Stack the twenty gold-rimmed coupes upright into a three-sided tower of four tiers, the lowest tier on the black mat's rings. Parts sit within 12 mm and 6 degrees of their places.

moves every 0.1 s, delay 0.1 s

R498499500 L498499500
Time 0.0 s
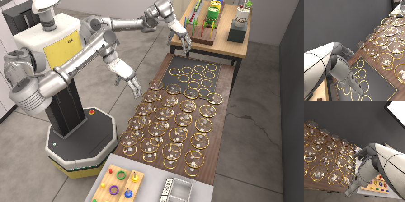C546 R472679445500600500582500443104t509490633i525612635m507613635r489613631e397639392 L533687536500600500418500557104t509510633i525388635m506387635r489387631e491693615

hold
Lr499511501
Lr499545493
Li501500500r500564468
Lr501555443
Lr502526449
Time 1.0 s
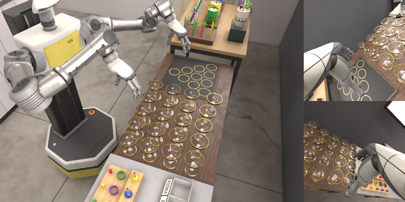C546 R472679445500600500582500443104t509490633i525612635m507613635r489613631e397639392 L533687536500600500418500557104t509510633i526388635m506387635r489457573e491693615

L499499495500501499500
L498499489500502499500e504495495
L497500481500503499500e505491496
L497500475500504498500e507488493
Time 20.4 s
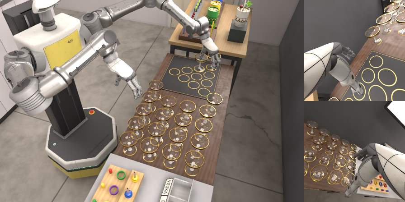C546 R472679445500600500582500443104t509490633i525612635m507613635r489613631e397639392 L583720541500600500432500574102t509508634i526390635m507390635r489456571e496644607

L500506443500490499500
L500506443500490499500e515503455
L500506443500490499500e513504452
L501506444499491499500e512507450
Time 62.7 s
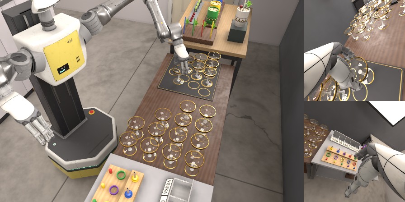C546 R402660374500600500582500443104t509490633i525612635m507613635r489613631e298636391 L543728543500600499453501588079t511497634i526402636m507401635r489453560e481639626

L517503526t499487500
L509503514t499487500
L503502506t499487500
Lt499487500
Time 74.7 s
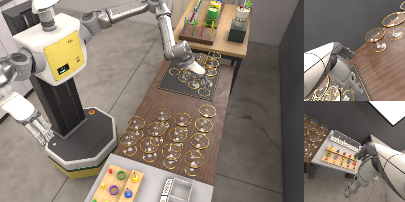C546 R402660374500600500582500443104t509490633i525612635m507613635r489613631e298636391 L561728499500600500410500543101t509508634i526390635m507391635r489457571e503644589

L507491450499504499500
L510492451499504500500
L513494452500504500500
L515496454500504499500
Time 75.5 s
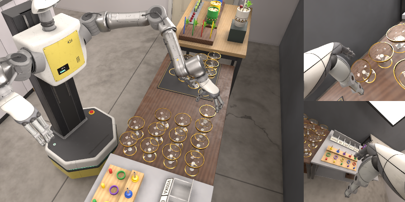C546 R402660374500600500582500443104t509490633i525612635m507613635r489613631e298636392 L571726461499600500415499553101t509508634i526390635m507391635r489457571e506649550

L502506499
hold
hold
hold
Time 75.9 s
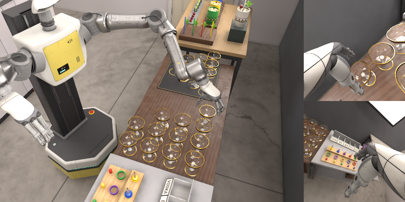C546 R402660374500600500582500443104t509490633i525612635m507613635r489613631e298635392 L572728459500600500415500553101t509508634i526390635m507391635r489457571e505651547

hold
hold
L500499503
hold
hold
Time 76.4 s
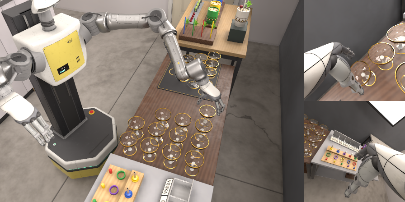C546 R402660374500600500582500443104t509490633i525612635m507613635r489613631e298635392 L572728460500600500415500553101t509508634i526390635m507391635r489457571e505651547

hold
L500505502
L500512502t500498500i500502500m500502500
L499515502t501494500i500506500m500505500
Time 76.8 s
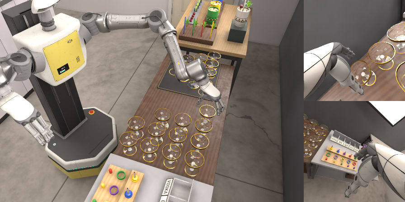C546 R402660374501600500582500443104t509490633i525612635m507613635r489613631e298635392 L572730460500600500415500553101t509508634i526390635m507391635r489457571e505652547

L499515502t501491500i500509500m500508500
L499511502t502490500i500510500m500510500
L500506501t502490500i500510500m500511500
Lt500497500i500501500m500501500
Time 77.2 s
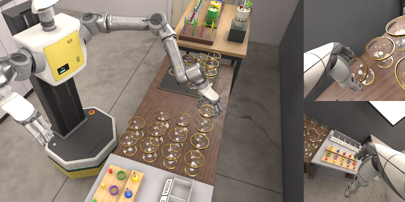C546 R402660374500600500582500443104t509490633i525612635m507613635r489613631e298635392 L572735460500600500415500553081t511498634i525401635m507400635r489457571e506656547

Lt500493501i500501500m500501500r500500498
Lt500487501i500503501m499503500r500500497
Lt500487501m499505500r500500497
L500499502t500486500i499507500m500508499r500500497
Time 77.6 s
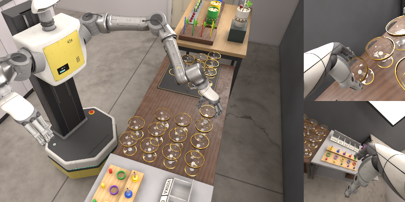C546 R402660374500600500582500443104t509490633i525612635m507613635r489613631e298635392 L572735460500600500415500553080t511496634i526401636m507400635r489457569e506656546

L500494504500499500500t500487500m500508500r500500497
L500487508500498500500t500487500i499507500r500500497
L502478522500496499500t500487500r500500497e501484515
L504475537500493500500t500487500r500499497e501479527
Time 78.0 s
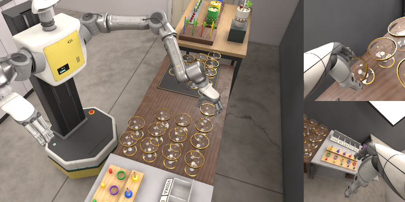C546 R402660374500600500582500443104t509490633i525612635m507613635r489613631e298635392 L573732462500600500414500551079t511496634i526402635m507401635r489457566e506655548

L507479550500489500500t500487500r500499497e501482535
L508488555500486500500t500487500r500499497e501489536
L508496557500484501500t500487500r500499498e499493537
L508498557500484501500t500486500e499495533
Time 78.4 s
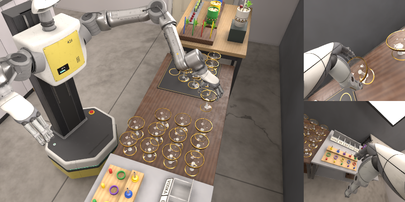C546 R402660374501600500582500443104t509490633i525612635m507613635r489613631e298636392 L576726482501600500407501536079t511496634i526402635m507401635r489456562e506647563

L508500558500484500500t500486500r500498499e497495533
L508502557500485500500t500486500
L508504555501486500500t499487500
L507506550501488501500t499487500
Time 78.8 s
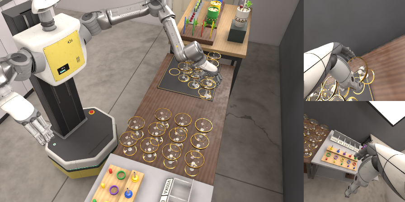C546 R402660374500600500582500443104t509490633i525612635m507613635r489613631e298636392 L579726506501600499401501514079t511496634i526402635m507401635r489454560e505645578

L505507536500492501500t499487500
L503507522500496500500t499487500
L501505509t499487500
Lt499487500
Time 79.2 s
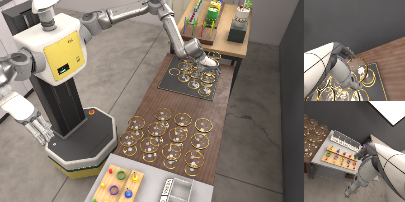C546 R402660374500600500582500443104t509490633i525612635m507613635r489613631e298636391 L581730520500600500400500503079t511496634i526402635m507401635r489453560e503646587

Lt499487500
Lt499487500
L499498501t499487500
Lt499487500
L499498501500499500500t499487500
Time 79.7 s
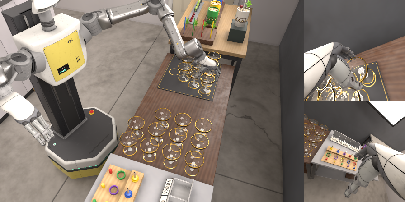C546 R402660374500600500582500443104t509490633i525612635m507613635r489613631e298636391 L581730520500600500400500504079t511496634i526402635m507401635r489453560e503646587

L498498500t499487500
L498498500500500500500t499487500
Lt499487500
Lt498487500
Lt498487500
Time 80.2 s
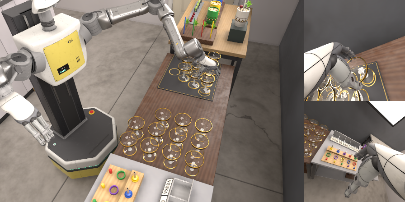C546 R402660374500600500582500443104t509490633i525612635m507613635r489613631e298636391 L581730520500600500400500503079t511496634i526402635m507401635r489453560e503646587

L500502500501500500500t498487500
L500506500502500500500t498487500m501507500
L500509500502500500500t498487500e503503490
L500509500t498487500
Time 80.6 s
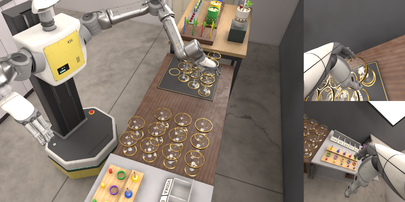C546 R402660374500600500582500443104t509490633i525612635m507613635r489613631e298636391 L581731520500600502400500503079t511496634i526402635m507401636r489453560e504647586

L499507500t499493500i500503500m500503499
L499504501t500501500i499500500m499500500
L499502501i500499500m499499500
hold
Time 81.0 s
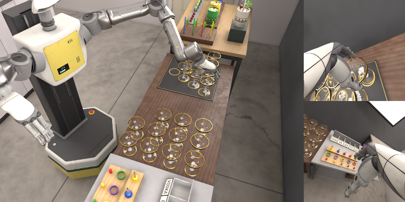C546 R402660374500600500582500443104t509490633i525612635m507613635r489613631e298636392 L581734519500600502400500503081t511498634i526401635m507400635r489453560e504648585

Lt500501500i500499500m500499500
Li500499500m500499500
Lt499505500i500495500m500495500
L499498501t499505500i500494500m500495500r500502505
L499491501499500500500r500503507
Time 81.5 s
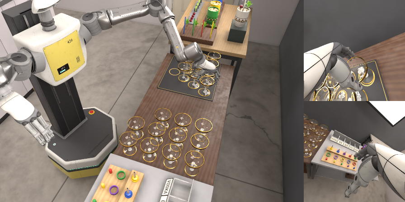C546 R402660374500600500582500443104t509490633i525612635m507613635r489613631e298636392 L581735519500600503400500503085t510500634i526399635m507398636r489453560e504648585

L499482501498501500500t500501500i500499500m500499500r500503507
L496470499498501500500t499503500i500497500m500497500r500501506
L492461495499501500500t499504500i500496500m500496500r500500504
L481463487500504500500e494479502
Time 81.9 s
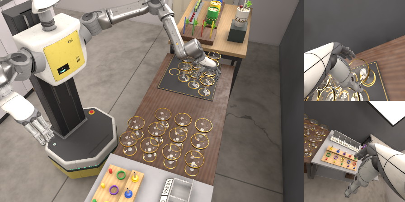C546 R402660374500600500582500443104t509490633i525612635m507613635r489613631e298636392 L581728519500600500400500504094t510504634i526394635m507394636r489457568e503645587

L469472478500507500500e495482499
L460485471500509500500r500500501e497488497
L457495468500510500500
L455501467500512501500
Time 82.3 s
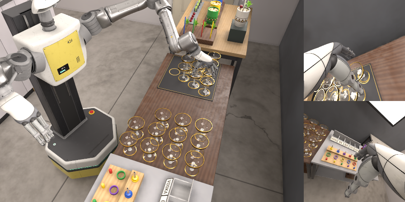C546 R402660374500600500582500443104t509490633i525612635m507613635r489613631e298636391 L569716511501600500401501513101t509508634i526390635m507390635r489456571e501638589

L455503467500512501500
L455504467500513501500e503499486
L454504467500514501500e503498484
L454503467500514501500e503499483
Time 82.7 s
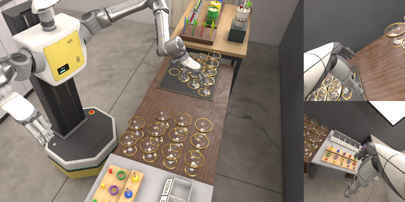C546 R402660374500600500582500443104t509490633i525612635m507613635r489613631e298636391 L551717496501600501405500530101t509508634i526390635m507390635r489456571e501637586

L455504468500513500500e504502481
L456504467499514500500e504502479
L455504467499514501500e503500476
L455503468500514501500
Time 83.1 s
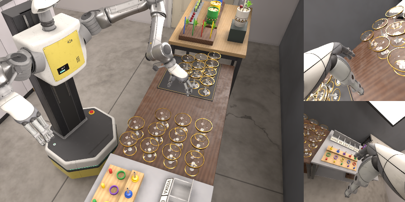C546 R402660374500600500582500443104t509490633i525612635m507613635r489613631e298636391 L532719481501600501412501548101t509508634i526390635m507390635r489456571e503637578

L455503468500514501500
L455503467499514501500
L455504468499514500500e501503468
L455504468500513500500
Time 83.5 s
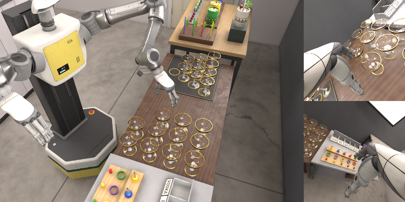C546 R402660374500600500582500443104t509490633i525612635m507613635r489613631e298636391 L513721467500600501424500565101t509508634i526390635m507390635r489456571e504638567

L455503468500513501500
L456503467499512501500e497505463
L456504468499511500500e495504461
L458505470499510500500e494505462
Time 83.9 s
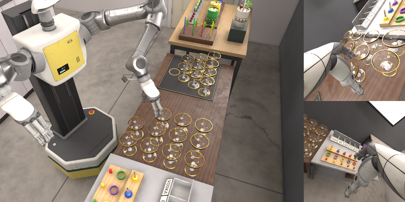C546 R402660374500600500582500443104t509490633i525612635m507613635r489613631e298636391 L494723452500600501438500578101t509508634i526390635m507390635r489456571e503639552

L462507473500509500500
L474510482500506501500
L487511492
L496507498499501500500
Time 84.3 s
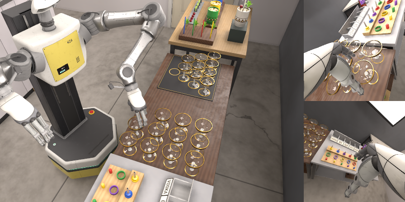C546 R402660374500600500582500443104t509490633i525612635m507613635r489613631e298636391 L479726441501600501448499585101t509508634i526390635m507390635r489456571e501641538

L499501501
hold
hold
hold
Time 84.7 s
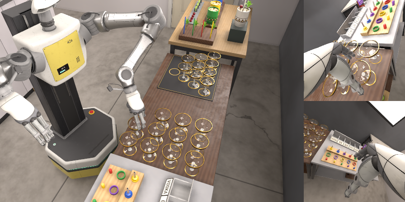C546 R402660374500600500582500443104t509490633i525612635m507613635r489613631e298636391 L478728440501600500449500586101t509508634i526390635m507390635r489456571e501643537

hold
hold
L501500502
hold
hold
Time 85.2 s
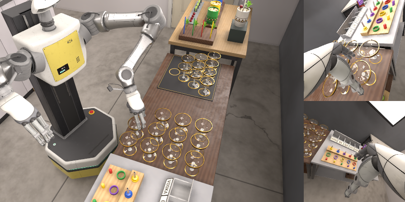C546 R402660374500600500582500443104t509490633i525612635m507613635r489613631e298636391 L478728440501600500449500586101t509508634i526390635m507390635r489456571e501643537

hold
L499505501
L499512501499499501500t500499500i500502500m500501500
L500515501t501495500i500506500m500505500
L500514501t501492500i500509500m500508500
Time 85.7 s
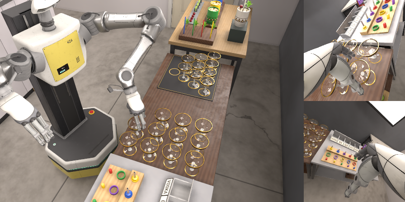C546 R402660374501600500582500443104t509490633i525612635m507613635r489613631e298636391 L478731440500600500448500586101t509507634i526391635m507390635r489456571e502646537

L500511501t502490500i500510500m500510500
L500506501t502490500i500510500m500511500
L500502501t501496500i500505500m500505500
Lt500498500i500501500m500501500
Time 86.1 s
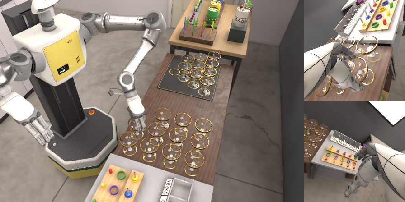C546 R402660374500600500582500443104t509490633i525612635m507613635r489613631e298636391 L478735440500600500448500585081t511498634i526402635m507400635r489456571e502650536

Lt500492501i500502501m500502500r500500499
Lt500487501i499505501m500504500r500500497
L500499501t501485501i499506501m500506500
L499493501500501500500t500486500i499507500r500500497
L500485503t500487500r500500497e497484501
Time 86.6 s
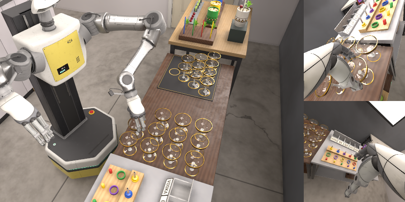C546 R402660374500600500582500443104t509490633i525612635m507613635r489613631e298636391 L478736440500600500448500585079t511497634i526402636m507401636r489456569e502650536

L502472508501501499500t500487500r500500497e497474508
L505463515501502499500t500487500r500500497e498470518
L512465528500503500500t500487500r500499497e502473535
L518473541500505501500t500487500r500499497e504478550
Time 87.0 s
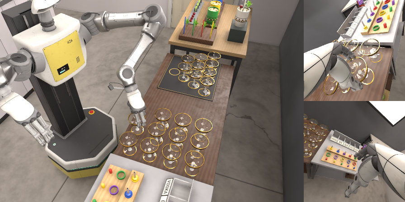C546 R402660374500600500582500443104t509490633i525612635m507613635r489613631e298636391 L479726443501600501450500586079t511497634i526402636m507401636r489456566e502641540

L522482549500506501500t500487500r500499497e503485557
L522486551500506500500t500487500r500499497e501489560
L522489551500507500500t500487500e497491560
L522490551501507500500t500487500r500499499e493491559
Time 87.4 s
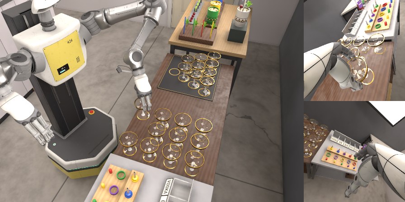C546 R402660374501600500582500443104t509490633i525612635m507613635r489613631e298636391 L487717461500600500457500590079t511497634i526402636m507401636r489455562e503634564

L523491552501508500500t500487500r499499499e488490558
L523491552501508500500t500487500e484489556
L523490552500508500500t500487500e480489553
L522490551500508501500t500487500
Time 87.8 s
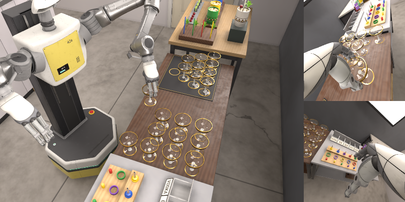C546 R402660374501600500582500443104t509490633i525612635m507613635r489613631e298636391 L497713483501600500467500594079t511497634i526402636m507401636r489454560e498630590

L523490551501508501500t500487500
L524490552501508500500t500487500
L524490551501509499500t500487500
L523490551501509500500t500487500
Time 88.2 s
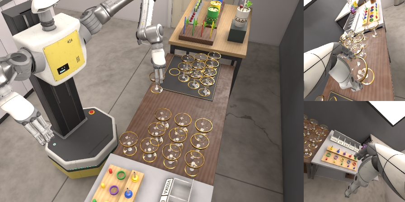C546 R402660374501600500582500443104t509490633i525612635m507613635r489613631e298636391 L506709504500600500479500598079t511497634i526402636m507401636r488454560e487627611

L522490551501508500500t499487500
L522490551501508500500t499487500
L522490551501509500500t499487500
L522490551501509501500t499487500
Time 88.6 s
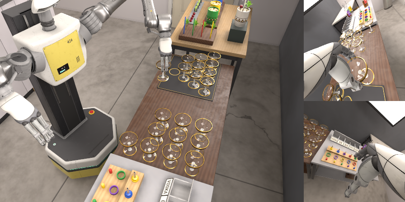C546 R402660374500600500582500443104t509490633i525612635m507613635r489613631e298636391 L516706525501600499491501600079t511497634i526402636m507401636r488454560e477631626

L523490551502508501500t499487500
L523490552502507500500t499487500
L523491552501507500500t499487500
L522493551501507500500t499487500
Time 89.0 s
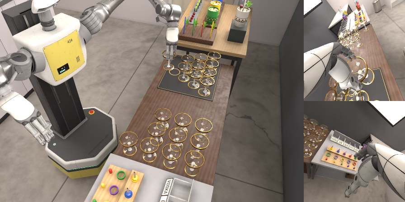C546 R402660374500600500582500443104t509490633i525612635m507613635r489613631e298636391 L525702547500600499503501600079t511497634i526402636m507401636r488454560e470636635

L521503548501507500500t499487500
L519516543501506501500t499487500
L515532533502504501500t499487500
L510544521502502500500t499487500
